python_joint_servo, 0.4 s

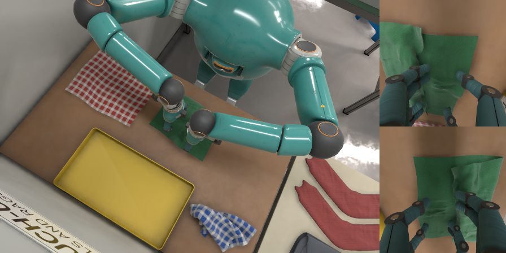R joints 142 55 -96 113 112 -74 -97, 438 -44 845, -3 3 -100, -100 1 3, 48, tips 0 -33 145, 12 31 147, -12 32 146. L joints 138 55 -96 108 -67 73 77, 455 45 829, -8 -7 -99, 100 0 -8, 50, tips 0 35 146, 12 -32 147, -12 -32 147. Torso joints 310. Base. Camera 700 101 1669, -31 -10 -95, -49 87 7
right.servo_j([2.475, 0.963, -1.677, 1.965, 1.950, -1.289, -1.702])
right.gripper.move(0.048)
right.move_thumb(0.000, -0.033, 0.145)
right.move_index(0.012, 0.031, 0.147)
right.move_middle(-0.012, 0.032, 0.146)
left.servo_j([2.405, 0.961, -1.667, 1.883, -1.177, 1.281, 1.338])
left.gripper.move(0.050)
left.move_thumb(0.000, 0.035, 0.146)
left.move_index(0.012, -0.032, 0.147)
left.move_middle(-0.012, -0.032, 0.147)
torso.move(0.310)
base.move(0.000, 0.000, 0.000)

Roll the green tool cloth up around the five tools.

right.servo_j([2.427, 0.944, -1.691, 1.947, 1.916, -1.268, -1.713])
left.servo_j([2.414, 0.948, -1.691, 1.921, -1.234, 1.274, 1.386])
left.gripper.move(0.052)
left.move_index(0.012, -0.034, 0.147)
left.move_middle(-0.012, -0.034, 0.147)
